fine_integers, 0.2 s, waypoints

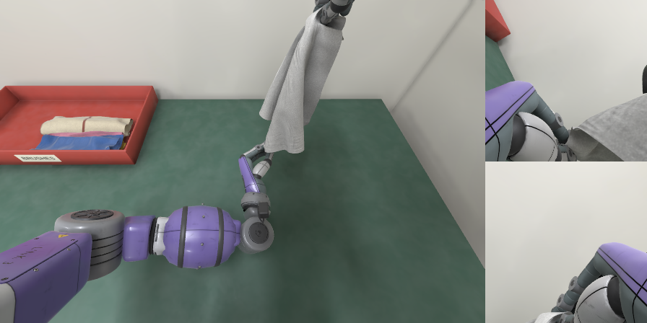R 478 -112 439, 54 -1 -84, 84 0 54, 0, tips 13 38 124, 22 49 125, 6 51 126, -13 47 122. L 486 -74 138, 74 -67 12, -67 -74 0, 0, tips 14 -46 124, 22 -53 126, 4 -45 124, -13 -47 121. Base. Head 0 54. Camera 140 0 550, 59 0 -81, 0 -100 0
47788,-11230,43878,18967,18936,5509,0,1258,3839,12399,2189,4935,12539,553,5063,12560,-1280,4675,12158,48589,-7384,13826,16646,-6417,18864,0,1440,-4581,12382,2198,-5282,12632,441,-4451,12400,-1286,-4709,12115,0,0,0,9,9440

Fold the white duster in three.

47782,-11248,43833,18981,18957,5482,37,2059,7687,10295,1798,2528,11262,494,3766,11843,-1280,4669,12159,48571,-7346,13783,16646,-6414,18864,0,1986,-8136,10198,1852,-2769,11366,536,-3601,11838,-1287,-4775,12119,25,18,3,-14,9440
